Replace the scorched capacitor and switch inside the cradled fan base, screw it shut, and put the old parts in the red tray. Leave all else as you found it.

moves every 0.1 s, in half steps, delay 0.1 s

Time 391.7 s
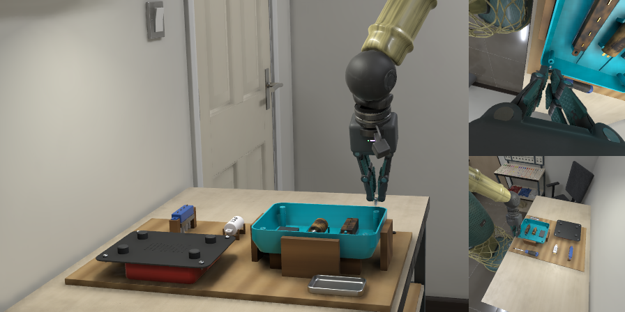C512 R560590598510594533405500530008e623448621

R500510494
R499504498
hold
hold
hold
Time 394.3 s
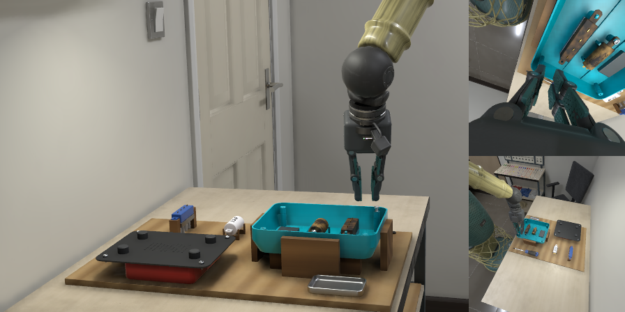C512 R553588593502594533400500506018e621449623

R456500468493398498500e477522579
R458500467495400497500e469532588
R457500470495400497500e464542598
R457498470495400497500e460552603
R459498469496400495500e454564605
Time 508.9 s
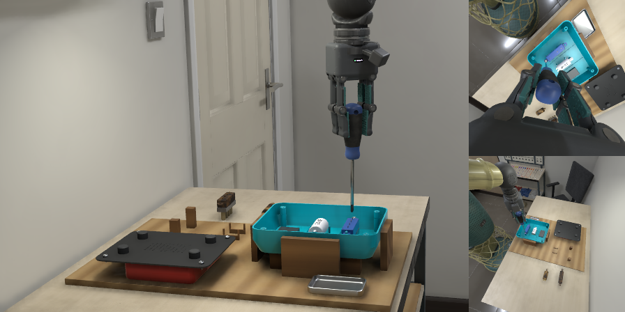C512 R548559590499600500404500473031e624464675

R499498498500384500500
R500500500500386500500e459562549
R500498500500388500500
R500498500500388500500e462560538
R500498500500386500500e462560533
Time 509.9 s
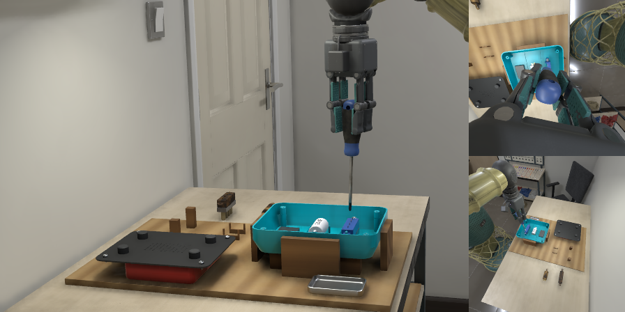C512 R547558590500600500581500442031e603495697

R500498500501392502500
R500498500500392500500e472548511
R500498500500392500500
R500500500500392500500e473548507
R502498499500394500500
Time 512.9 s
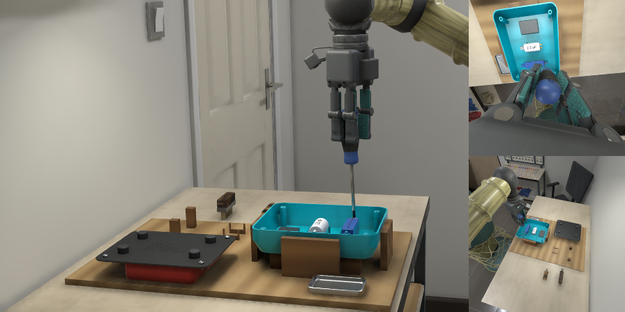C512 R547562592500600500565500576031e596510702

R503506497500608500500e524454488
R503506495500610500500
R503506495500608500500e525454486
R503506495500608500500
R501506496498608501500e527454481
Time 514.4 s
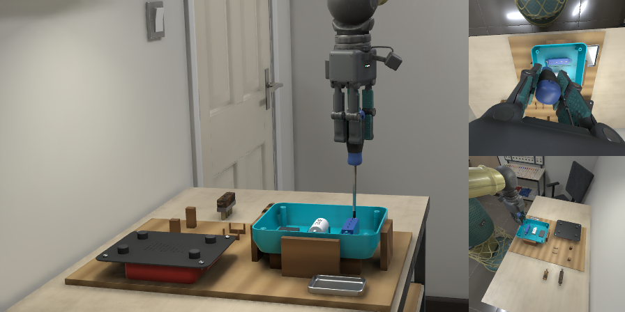C512 R548562590500600500432500426031e619470681

R499506498503612501500e539442431
R498506501502618499500
R498506501502612499500e543442413
R500506500503576501500
R501506502503530501500
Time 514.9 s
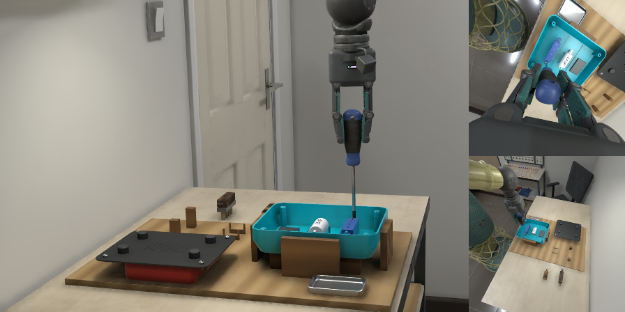C512 R548562590500600499402500519031e630455663

hold
hold
R500492500
R499482498504492501500
R501482497502450499500e483522539
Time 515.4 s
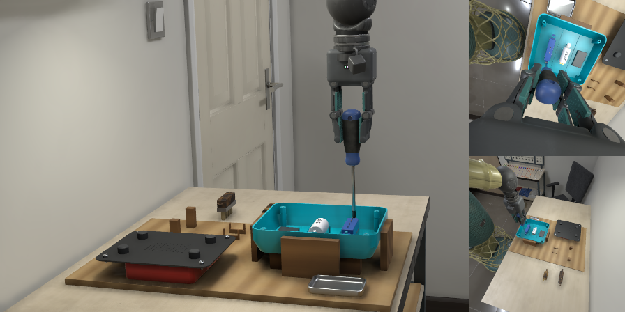C512 R548561590499600499405500531031e632453660

R500492500500406500500e460548578
R497500503499386498500e452562585
R498500501499382498500e452566579
R501496496500382500500e453566570
R501496497500384500500
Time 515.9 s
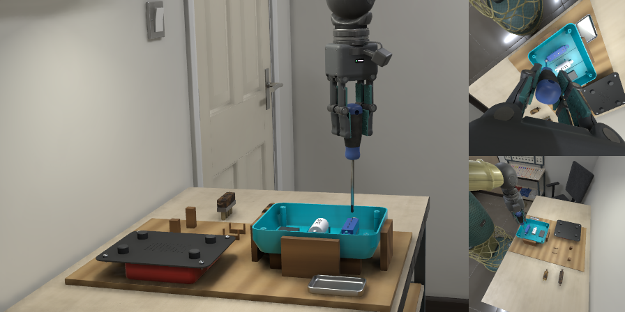C512 R548559590500600500412500453031e623465676

R501498502500384500500e458562553
R500498500500386500500
R500498500500388500500e461560542
R499498498500388500500
R498500501500388500500e464558531
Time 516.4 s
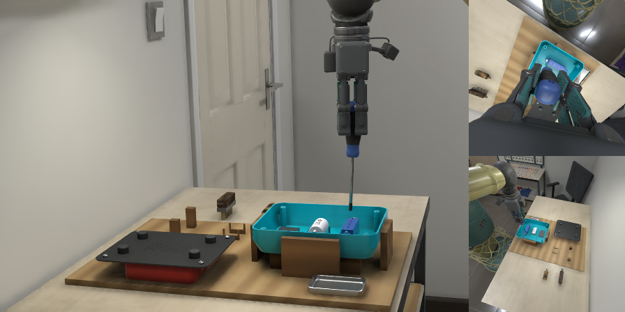C512 R548558591500600500490500400031e612481690

R500498500500388500500e465558528
R500498500500390500500e466556524
R499498498500390500500
R501500497500392500500e469548516
R501498497500392500500
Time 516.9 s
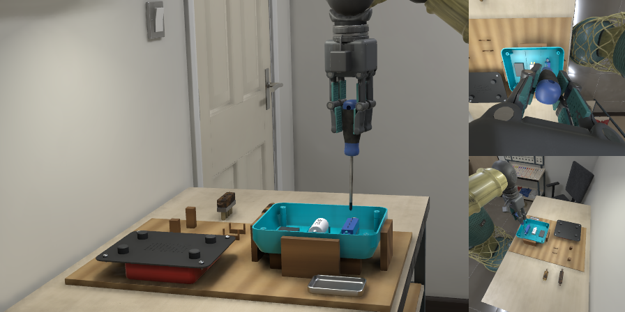C512 R547558591500600500587500451031e603496697

R500498500500392500500e473550513
R500498500501394502500
R500498500501392502500e474548510
R500496500500392500500
R500498500500392500500e473548507
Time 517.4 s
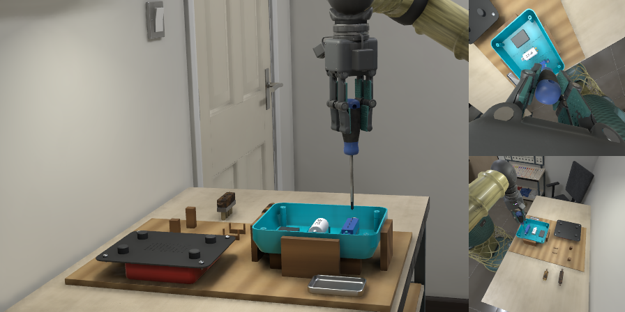C512 R548557591499600500588501548031e596508700

R500498500500394500500
R500500500500394500500e475546502
R499498498500392500500
R497498499500392500500e475544500
R500498500500416500500
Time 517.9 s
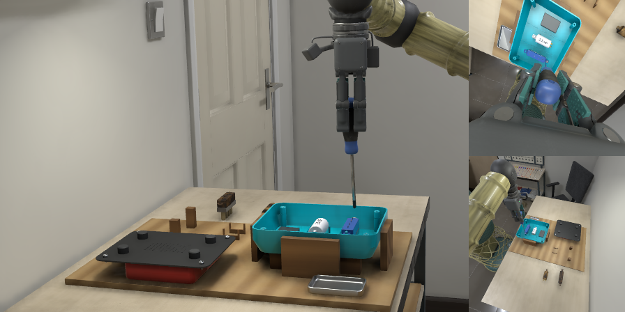C512 R547557591500600500506500600031e589521701

R500500500500460500500
hold
R501498497
hold
hold
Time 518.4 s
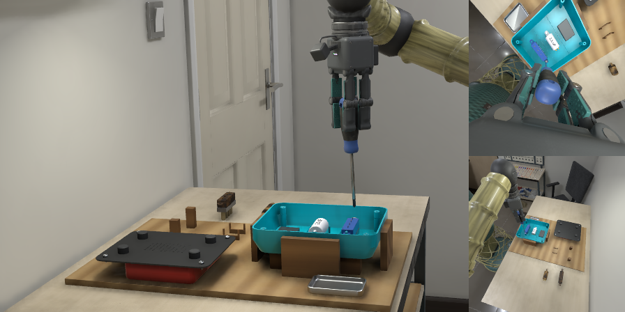C512 R547556591500600500468500595031e587525701

R500508500
R500516500e507492502
R499518498e511484503
R499516498e511482501
R500516500e505494503
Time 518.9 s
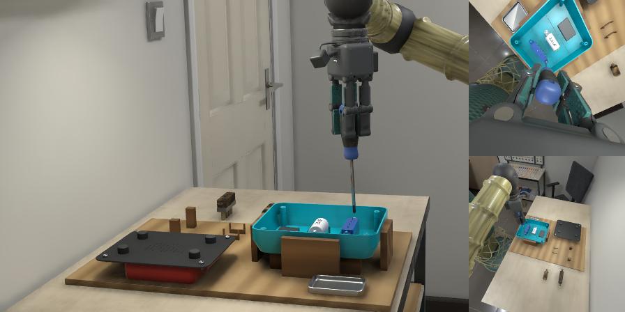C512 R547560591500600500468500595031e588523702

R500514500
R500510500
R500506500500506500500
R500506500500544500500e509488501
R501506502500586500500
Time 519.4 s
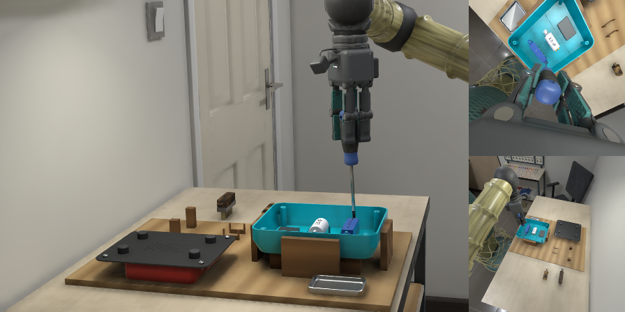C512 R547562591500600500470500595031e589522702

R503506501500604500500e523462499
R502506499500608500500
R502506499499610498500e522460495
R502506499499608498500
R504506499500608500500e523460493
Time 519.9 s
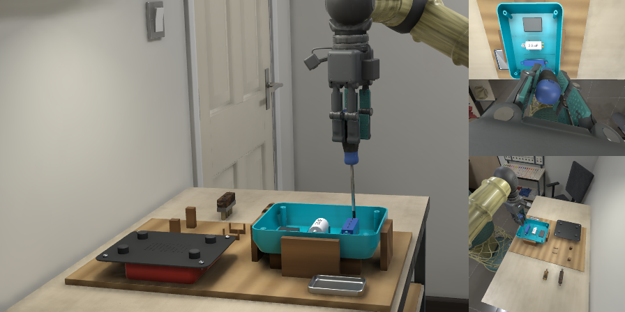C512 R548562592500600500557500582031e595512702

R504504499500610500500
R503504497500610500500e524456488
R503504497500610500500
R501504496500608500500e524452484
R501504496500610500500
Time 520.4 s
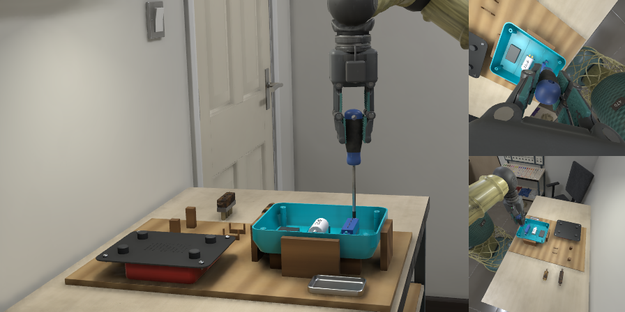C512 R548562591500600500599500485031e602499699

R501504497500608500500e526450477
R501504497500588500500
R499504498500558500500
R498500501500490500500e497506503
hold
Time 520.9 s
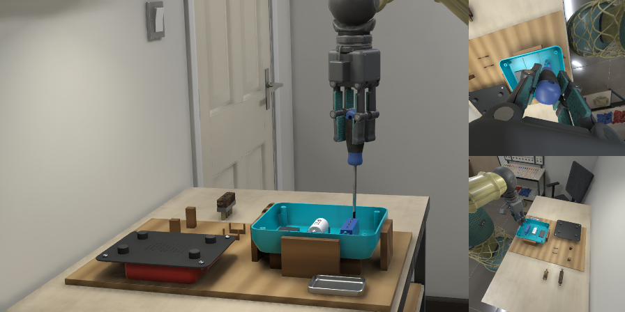C512 R549562591499600500565500424031e608488694

hold
hold
R501500497
hold
R500502500500508500500
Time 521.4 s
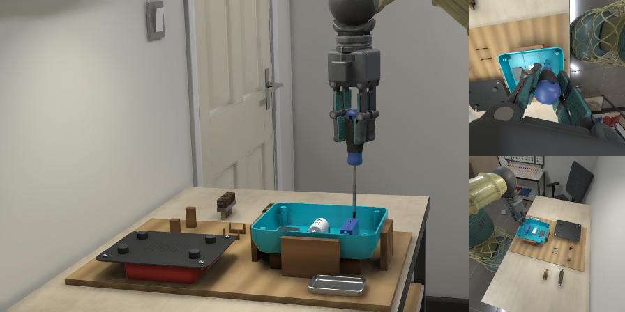C512 R549562591499600500574500433031e607490695

R500502500500516500500
R499502498500520500500
R499502498500522500500
R500502500500522500500
R500504500500522500500e503494497
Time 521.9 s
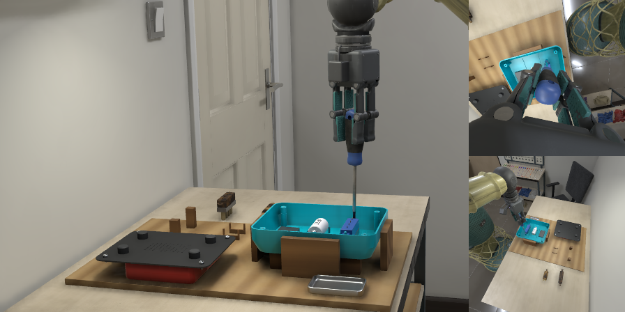C512 R549562591500600499564500423031e608488694

R500500500500500500500
hold
hold
hold
hold
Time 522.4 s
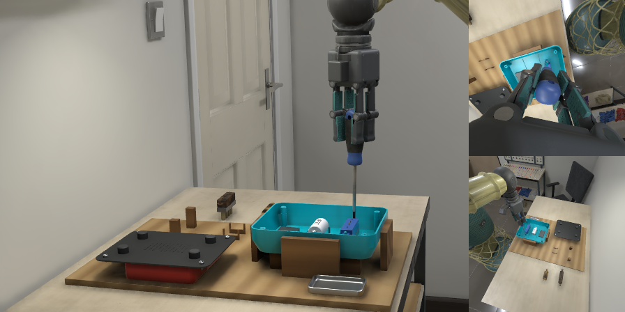C512 R549562591500600499562500422031e608488694

R500498500
R500496500
R499488498
R499482498
R501486497
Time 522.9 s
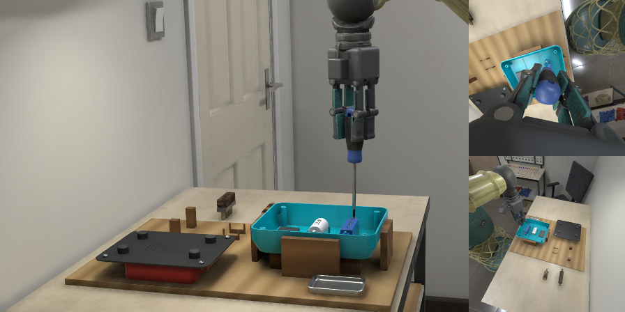C512 R549561591500600499562500422031e609487694

R502494499
hold
hold
R499492498
R500484500500492500500
R498482501500454500500
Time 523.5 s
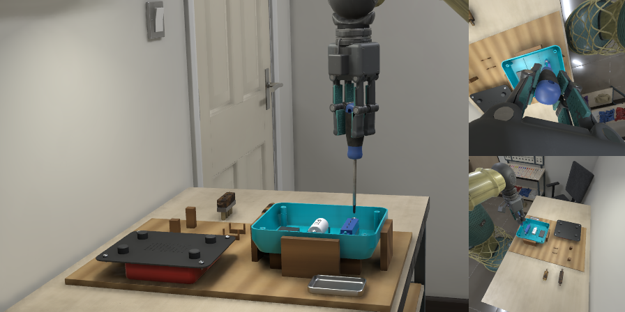C512 R549559591500600499562500422031e609487694

R496484501500414500500e476540518
R488488495500396500500e461550515
R477490488500394500500e453548505
R470492480500392500500e445546492
R462498474501392502500e443546485
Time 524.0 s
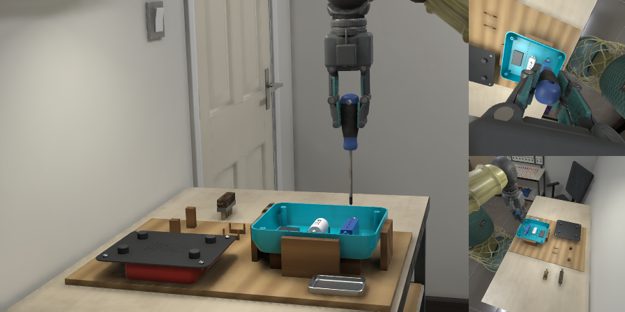C512 R546555590500600499599500484031e602496696

R460502473501392502500e441546481
R460502473500392500500e443548479
R462500472500396500500e446544477
R464500472499396503500e450544476
R466500471499396503500e454542475
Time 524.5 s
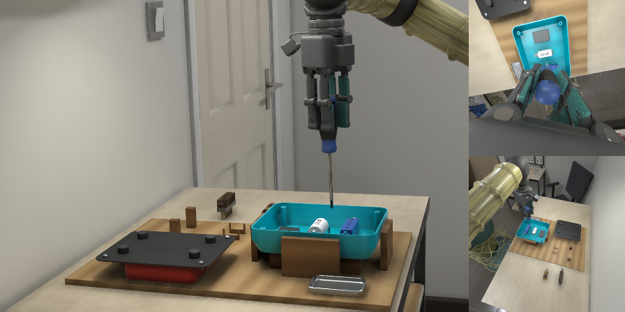C512 R536554583501600500566499575031e587508691

R466502473501396502500e453542473
R472506478501396502500e459542477
R482510483500394500500e466544486
R493510490498392501500e472548492
R498508494498394501500e478544497
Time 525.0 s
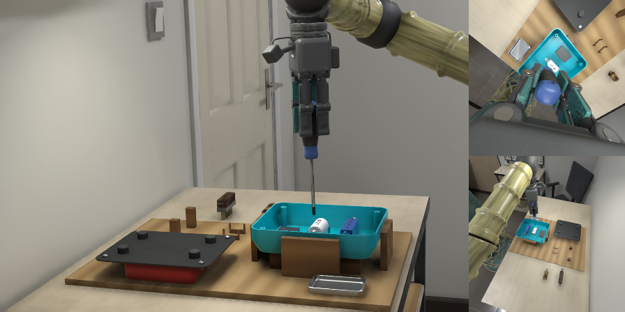C512 R528555577500600501484500599031e575520685

R501506497500428500500e487528498
R501502497500472500500
hold
R500500500500500500500
hold
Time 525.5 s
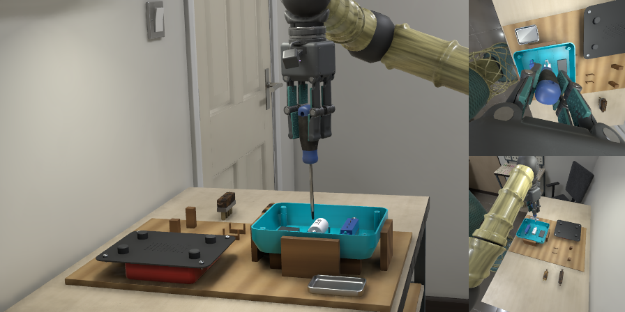C512 R527557576500600500429500570031e572526684

hold
R502498499
hold
hold
R502508499
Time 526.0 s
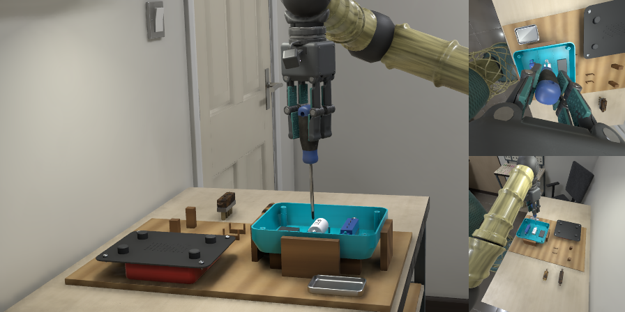C512 R527557576500600500429500570031e572526684

R503518503
R503522503
R503520503
R502518499
R502514499
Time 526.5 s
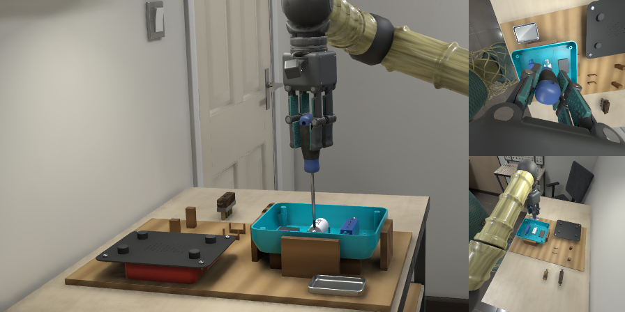C512 R528562577500600500429500570031e572528686

R500508500
R502506499500502500500
R500508500500534500500e502498499
R500508500499576498500e506486500
R500508500499600498500e513472500
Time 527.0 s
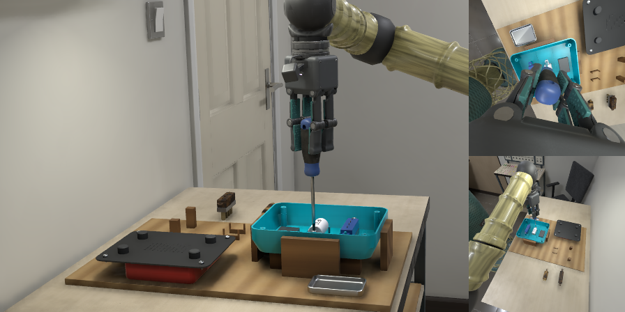C512 R528563577499600500443499582031e573528686

R500506500499604498500e515464500
R500506500499606498500e514466498
R500506500499606498500
R500506500499606498500e518462496
R499506498499604498500e515464495
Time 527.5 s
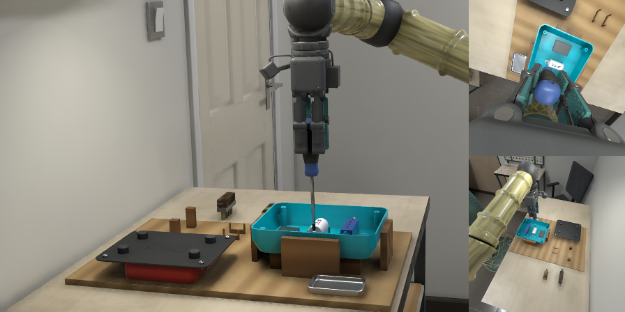C512 R528563577499600500536500593031e577518686

R499506498499606498500e517462493
R499506498500608500500e518460492
R499506498500608500500
R500506500500610500500e522454489
R500506500500610500500
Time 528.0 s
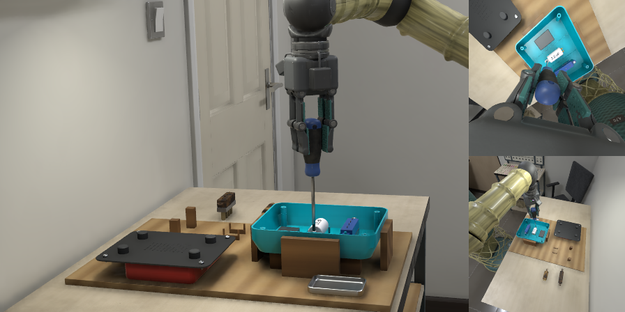C512 R528563577500600500595500530031e582507684

R500506500500610500500e522454484
R499506498501610497500
R497506499501610497500e522450476
R499506498501612497500e524450476
R500506500502612499500e527448472
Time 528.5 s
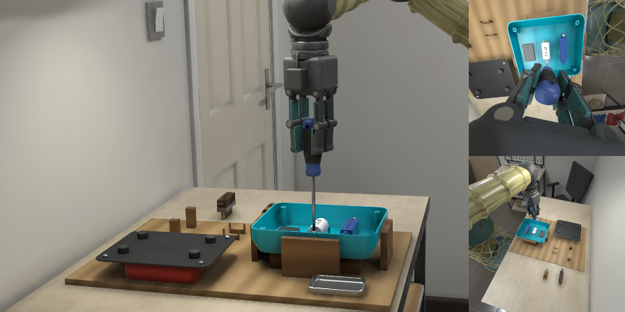C512 R528563577500600500568500427031e589493680

R500506500500614500500
R500506500500616500500e532444462
R499504498502618499500
R497504499501618497500e533442452
R497504499500616500500e532444450
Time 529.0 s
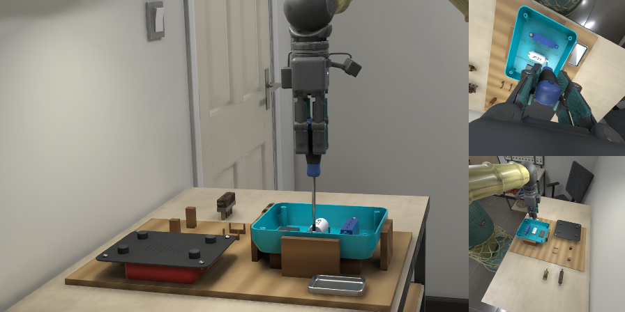C512 R528563577500600500479500402031e598478671

R498504501500614500500
R500504500500616500500e541440437
R500504500503614501500e541444430
R498504501502616499500
R498504501502586499500e530460436
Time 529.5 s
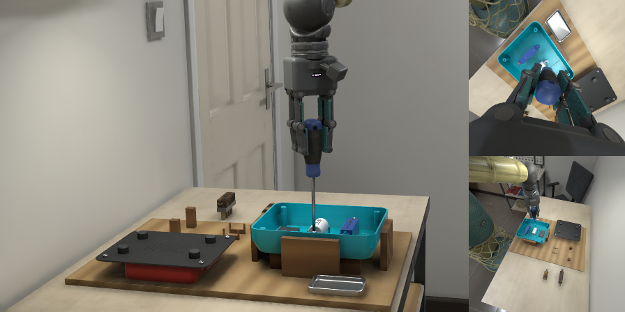C512 R528563577500600499401500483031e608463656

R498504501503540501500
R499504503
hold
hold
R499496498
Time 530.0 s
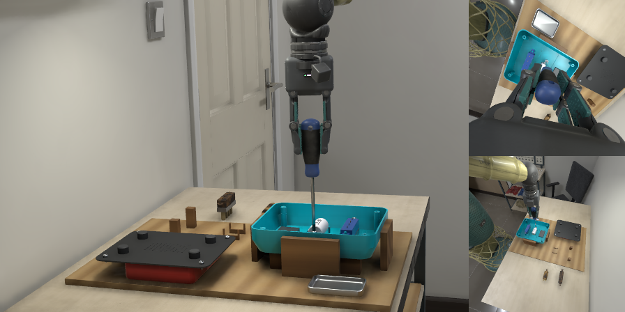C512 R528563577500600499401500512031e612458648

R500484500
R500478500503468501500e497508522
R502486499501420502500e474534557
R498496501500390500500e458552572
R498500501499384498500e454560572
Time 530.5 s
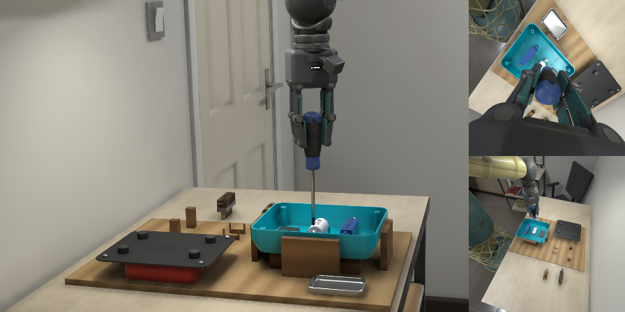C512 R528560577499600500404499473031e610461653

R501498497499384498500e456562565
R501498497500382500500e458562560
R500498500500382500500
R500498500500386500500e463558543
R501498497500388500500e463560541
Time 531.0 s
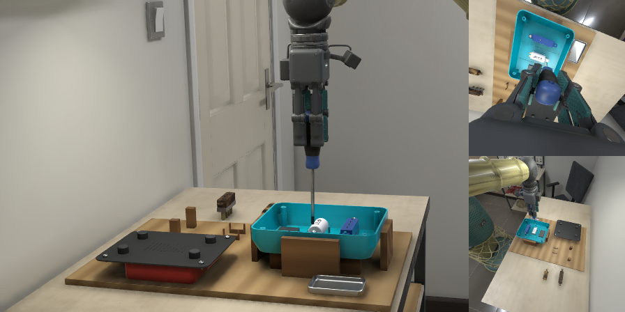C512 R528560577500600500481500402031e599476670

R501498497500388500500
R500498500500388500500e467556529
R502498499500388500500
R500500500500388500500e469556522
R500498500500390500500e469554521
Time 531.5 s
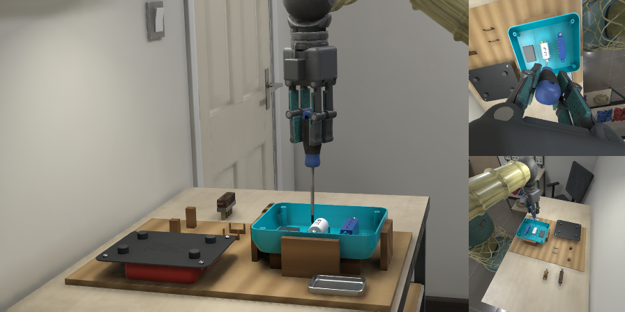C512 R528559577500600500577500436031e590492679

R499498498500392500500e472550517
R501498497500392500500e475546512
R502498499501394502500e476546512
R502498499501392502500
R500498500500392500500e477546507
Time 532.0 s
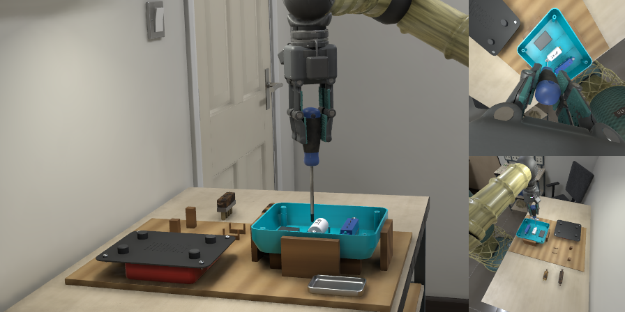C512 R528558577499600500595501532031e583505684

R500498500500394500500
R500500500500392500500e478546505
R502498499500392500500e478546503
R499498498500392500500e479542500
R499496498501392502500e481538500
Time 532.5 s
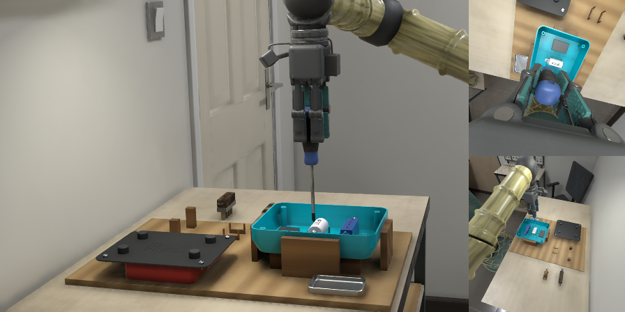C512 R528558577500600500524500597031e577517686

R500498500501392502500e481540500
R502498499500402500500
R500500500500442500500e488522495
hold
R501500497500498500500
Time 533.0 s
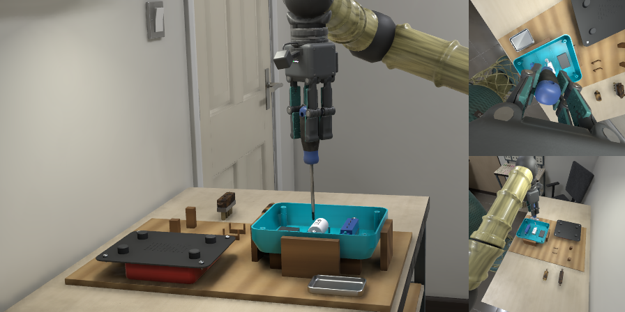C512 R528558577500600500450500586031e573526686

hold
hold
R500506500e504490501
R498514501e509482501
R500518500e509482501
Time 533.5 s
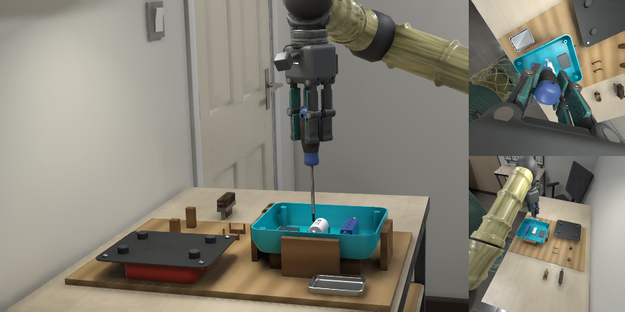C512 R528558577500600500449500586031e573526686

R500518500500500500500e507488502
R500516500e503496501
R500512500
R500510500
R500506500500510500500
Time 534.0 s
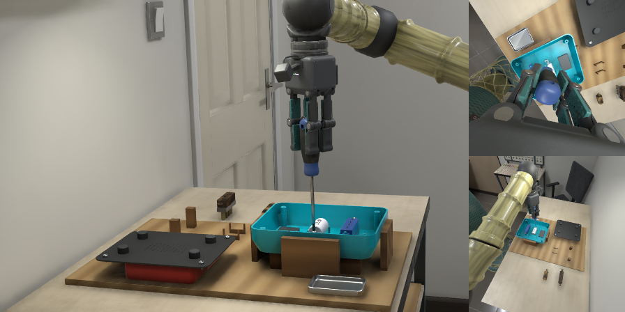C512 R528563577500600500449500586031e574524686

R499506498500548500500e508482499
R499506498500588500500e512472498
R501506497500606500500
R502506499500608500500e518462498
R501506497500608500500
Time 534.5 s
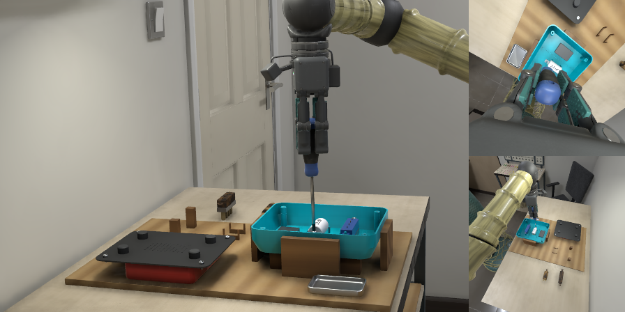C512 R528563577500600500512500599031e577517686

R499506498499608498500e520460496
R499506498499610498500e518462492
R499506498500610500500
R501506497500610500500e522456489
R501506497500608500500
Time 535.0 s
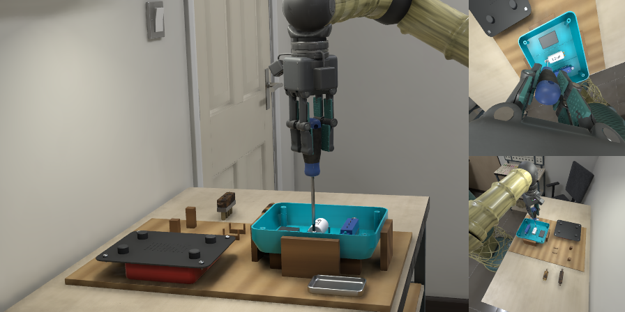C512 R528563577500600500591500542031e583505684

R499506498500608500500e520456485
R499506498500608500500
R499506498502610499500e524450476
R499506498502612499500
R499506498501612497500e526446471
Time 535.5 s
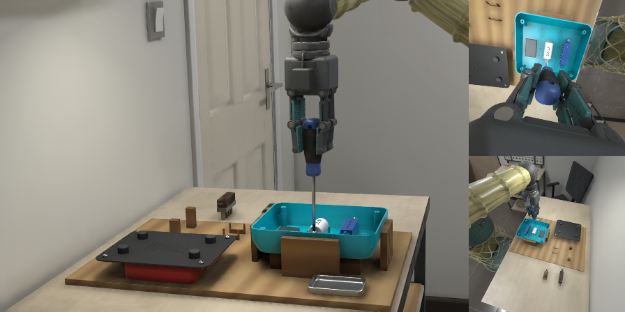C512 R528563577499600500583500445031e589493679

R499506498499612498500e526448469
R499506498500614500500e530446463
R501506497502616499500
R501506497501618497500e535440451
R499506498499618498500
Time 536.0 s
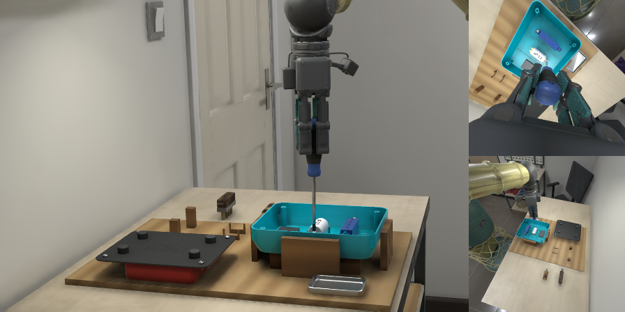C512 R528563576499600500492500400031e598477670

R500506500499618498500e537442440
R500506500502612499500e530456448
R500506500502598499500e523466455
R498506501502592499500e525462448
R500506500502602499500
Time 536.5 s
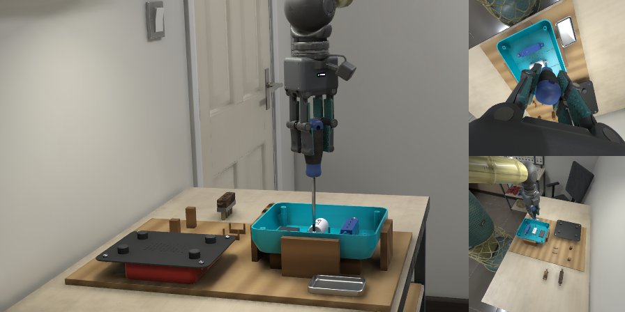C512 R528563576500600499411499454031e607464657

R500506500504606499500e537452419
R502504499504568499500
R501504502502524499500
hold
hold
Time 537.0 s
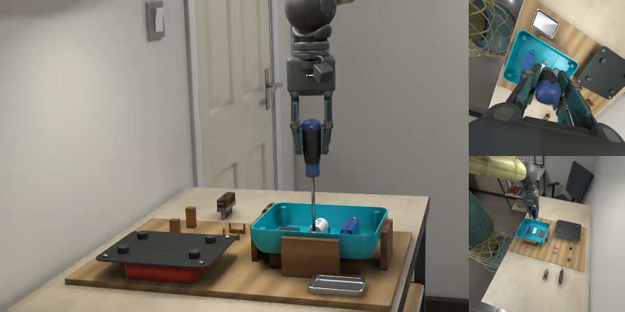C512 R528563576499600499401499511031e614456644

R501492497504500499500
R501482497504492499500
R499482498502450499500e486518536
R500492500500406500500e464542572
R499500503499388498500e457554581
